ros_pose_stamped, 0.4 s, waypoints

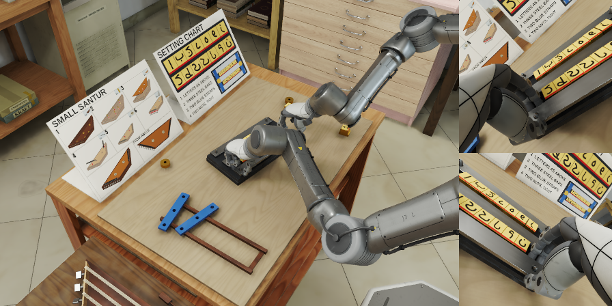R 677 -85 872, 0 0 -100, 98 -21 0, 22, tips 16 32 133, 26 70 135, 7 70 134, -11 47 60. L 726 139 872, 1 0 -100, -98 21 -1, 22, tips 16 -33 134, 26 -71 135, 7 -71 135, -11 -47 60. Base. Camera 222 919 1843, 41 -59 -70, -82 -57 0
right_pose: {position: {x: 0.6766, y: -0.0845, z: 0.8721}, orientation: {x: 0.778, y: 0.628, z: 0.001, w: 0.002}}
right_gripper: {position: 0.0216}
right_thumb: {thumb_x: 0.0156, thumb_y: 0.0322, thumb_z: 0.1334}
right_index: {index_x: 0.0259, index_y: 0.0700, index_z: 0.1345}
right_middle: {middle_x: 0.0075, middle_y: 0.0701, middle_z: 0.1344}
right_ring: {ring_x: -0.0108, ring_y: 0.0467, ring_z: 0.0605}
left_pose: {position: {x: 0.7259, y: 0.1387, z: 0.8724}, orientation: {x: -0.630, y: 0.777, z: -0.002, w: 0.003}}
left_gripper: {position: 0.0216}
left_thumb: {thumb_x: 0.0158, thumb_y: -0.0333, thumb_z: 0.1336}
left_index: {index_x: 0.0259, index_y: -0.0708, index_z: 0.1349}
left_middle: {middle_x: 0.0071, middle_y: -0.0713, middle_z: 0.1347}
left_ring: {ring_x: -0.0108, ring_y: -0.0470, ring_z: 0.0602}
base: {forward: 0.0000, left: 0.0000, turn_left: 0.000}

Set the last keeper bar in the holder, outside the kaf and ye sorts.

right_pose: {position: {x: 0.6760, y: -0.0840, z: 0.8730}, orientation: {x: 0.778, y: 0.628, z: 0.000, w: 0.001}}
right_gripper: {position: 0.0242}
right_thumb: {thumb_x: 0.0156, thumb_y: 0.0311, thumb_z: 0.1335}
right_index: {index_x: 0.0259, index_y: 0.0712, index_z: 0.1345}
right_middle: {middle_x: 0.0074, middle_y: 0.0712, middle_z: 0.1345}
right_ring: {ring_x: -0.0108, ring_y: 0.0468, ring_z: 0.0605}
left_pose: {position: {x: 0.7250, y: 0.1382, z: 0.8732}, orientation: {x: -0.629, y: 0.778, z: 0.000, w: 0.001}}
left_gripper: {position: 0.0241}
left_thumb: {thumb_x: 0.0157, thumb_y: -0.0320, thumb_z: 0.1336}
left_index: {index_x: 0.0257, index_y: -0.0718, index_z: 0.1349}
left_middle: {middle_x: 0.0070, middle_y: -0.0723, middle_z: 0.1347}
left_ring: {ring_x: -0.0108, ring_y: -0.0464, ring_z: 0.0602}
base: {forward: -0.0001, left: -0.0001, turn_left: 0.000}
